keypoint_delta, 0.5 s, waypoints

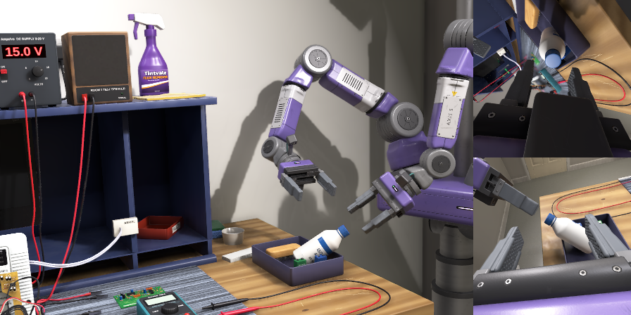R 189 316 1379, 37 36 -86, -92 0 -40, 90. L 283 365 1286, -81 58 3, 44 64 -63, 52. Camera 494, -1 16 99, 100 4 0

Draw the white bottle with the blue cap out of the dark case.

R500500500500500500500500500 L504514499488488501496485501
